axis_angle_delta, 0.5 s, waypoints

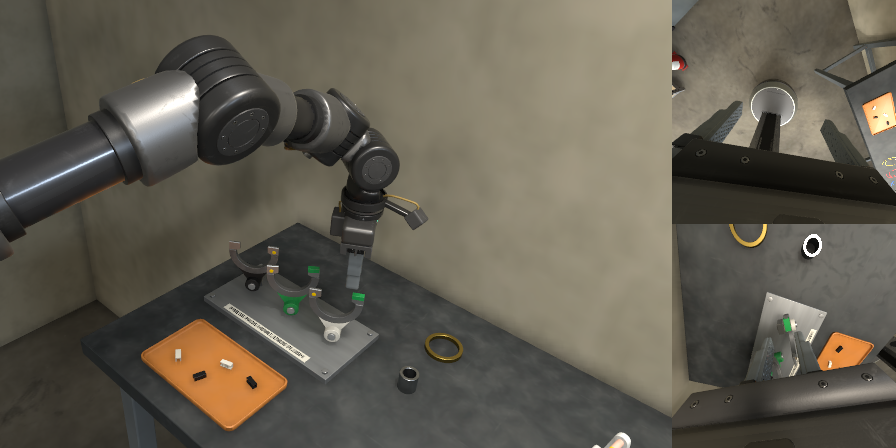R 437 -769 155, 1 0 -100, -97 24 -1, 30. L 456 -19 390, 0 0 -100, 0 -100 0, 110. Camera -307 -616 715, 84 -13 -53, -10 -99 8

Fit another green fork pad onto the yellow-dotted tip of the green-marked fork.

right position: -1.0 -1.0 -0.4; rotation: -0.58 0.51 -0.64 0.2
left position: 0.1 0.1 0.0
